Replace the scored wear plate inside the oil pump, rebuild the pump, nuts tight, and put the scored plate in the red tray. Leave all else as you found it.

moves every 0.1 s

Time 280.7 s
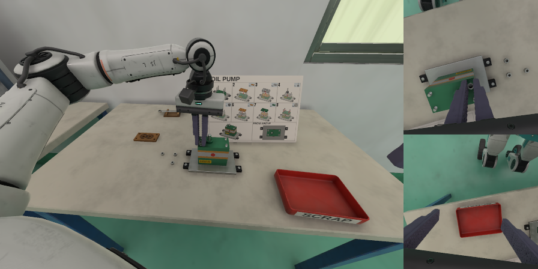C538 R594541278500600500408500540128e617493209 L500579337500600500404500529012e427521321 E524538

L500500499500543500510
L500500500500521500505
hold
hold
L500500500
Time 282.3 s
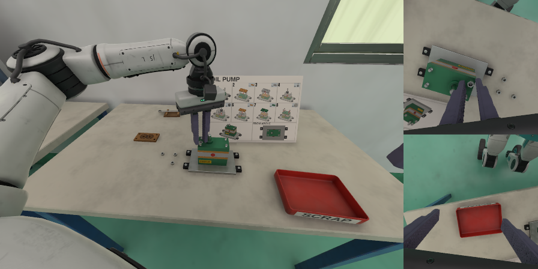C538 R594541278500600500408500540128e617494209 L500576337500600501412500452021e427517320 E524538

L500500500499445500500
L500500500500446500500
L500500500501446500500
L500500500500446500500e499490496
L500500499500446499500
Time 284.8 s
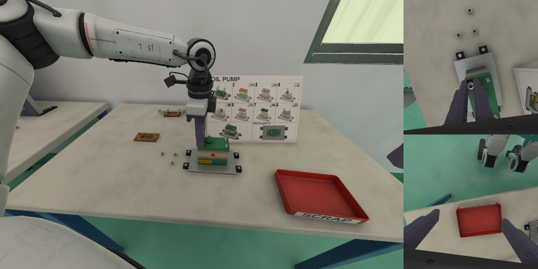C538 R594541278500600500408500540128e617494209 L500579337501600501518499598012e429500313 E524538

L500500499500546501500e499507504
L500500499500555500500
L500500499500557500500
L500500499500557500500e499509504
L500500499500557500500
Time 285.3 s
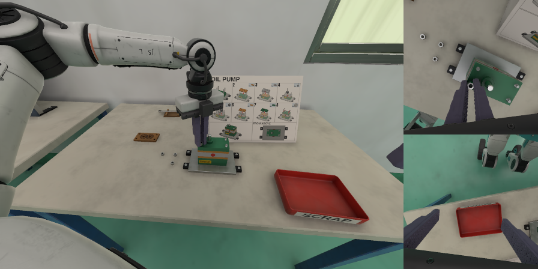C538 R594541278500600500408500540128e617494209 L500579337500600500592500538012e428505316 E524538

L500500499500557500500
L500500499500557500500
L500500499500557500500e500507503
L500500499500557501500
L500500499500556501500
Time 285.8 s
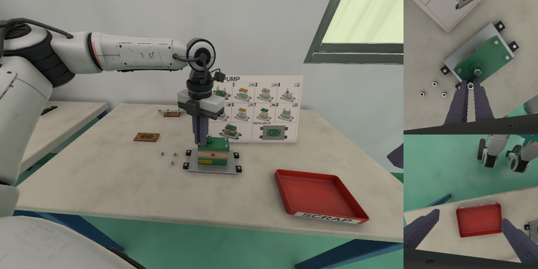C538 R594541278500600500408500540128e617494209 L500579337500600500583500444012e427510318 E524538

L500500499500556500500
L500500499500557500500e500505502
L500500499500557500500
L500500499500557500500
L500500499500557501500
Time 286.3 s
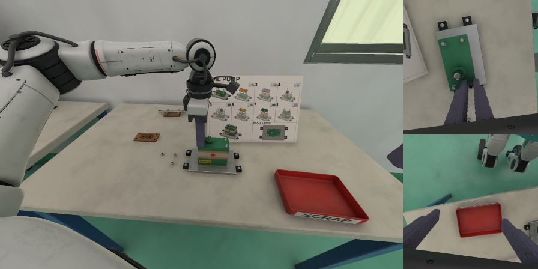C538 R594541278500600500408500540128e617493209 L500579337500600500478500402012e427515319 E524538

L500500499500557501500
L500500499500556500500e500506502
L500500499500556500500
L500500499500557500500
L500500499500557500500e500504501
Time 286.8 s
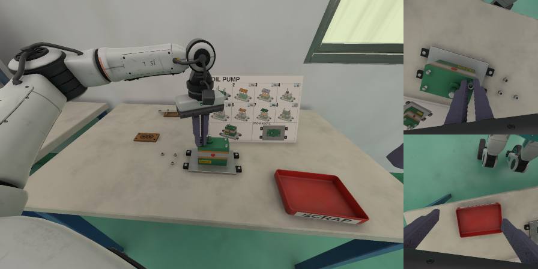C538 R594541278500600500408500540128e617494209 L500579337500600500403500474012e427519321 E524538

L500500499500557500500
L500500499500556501500
L500500499500552501510
L500500499500533500505
hold
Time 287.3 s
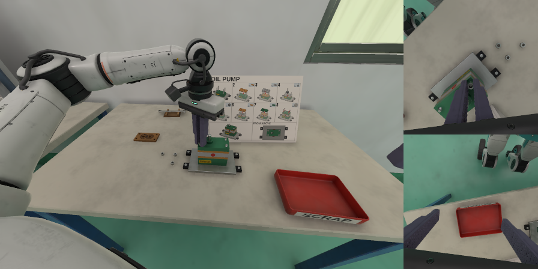C538 R594541278500600500408500540128e617494209 L500579337500600500420500560012e427521321 E524538

hold
L500499500500498500500
L500495501500488500500
L500491501500476500504e501491498
L500493500500462500500e501488497
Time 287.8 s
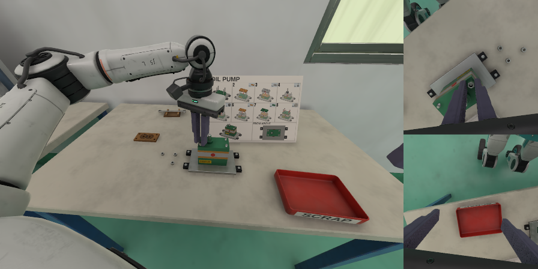C538 R594541278500600500408500540128e617494209 L500577337500600500412500548017e427520321 E524538

L500497500500451500500
L500500500500446500500
L500500500500446500500
L500500500499446500500
L500500500499445500500e499494498
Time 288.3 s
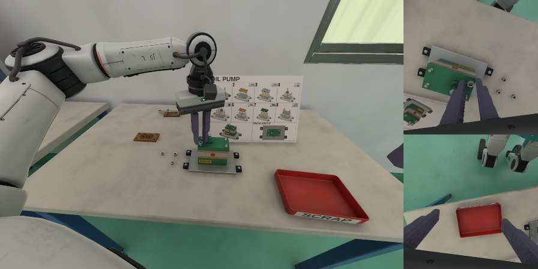C538 R594541278500600500408500540128e617493209 L500576337499600500412500452021e427516320 E524538

L500500500500446500500
L500500500501446500500
L500500499500446500500e499492497
L500500500500446500500
L500500500500446500500
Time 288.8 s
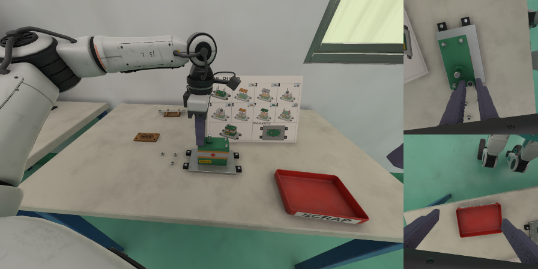C538 R594541278500600500408500540128e617494209 L500576337499600500498500400021e427512319 E524538

L500500500500445499500
L500500500500445500500e499491496
L500500500500446500500
L500500500500446500500
L500500500500446500500
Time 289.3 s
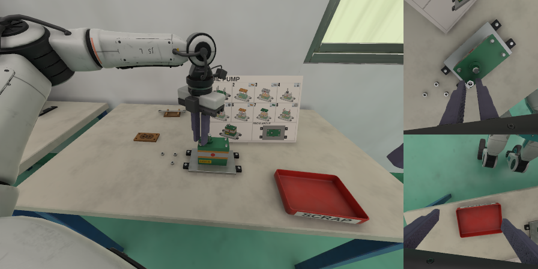C538 R594541278500600500408500540128e617494209 L500576337500600499586500448021e427509317 E524538

L500500500500446500500e501489495
L500500500500446500500
L500499500500446500500
L500500500500446500500
L500500500500446501500
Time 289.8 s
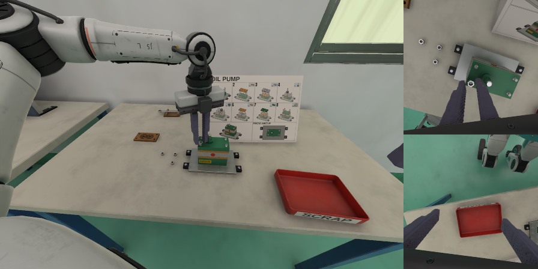C538 R594541278500600500408500540128e617493209 L500576337501600500588500548021e428503315 E524538

L501500500500449500500e504488495
L500500500500468500500
hold
L500500500
hold
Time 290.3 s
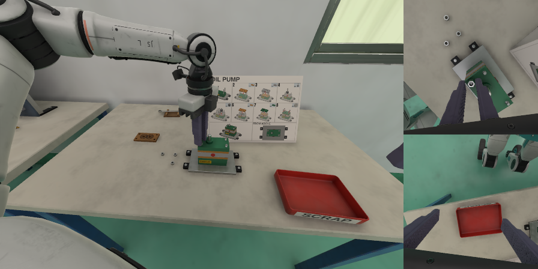C538 R594541278500600500408500540128e617494209 L500576337500600500555500584021e429500313 E524538

L500500500500496500500
L500500500500477500500
L500501500500460500500
L500505500500471500500
L500509500500490500479
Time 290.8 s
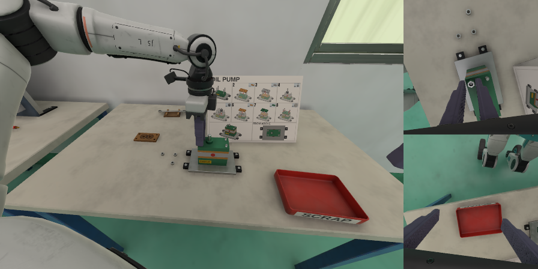C538 R594541278500600500408500540128e617494209 L500577337500600500517500598021e429499313 E524538

L500507500
hold
hold
hold
hold
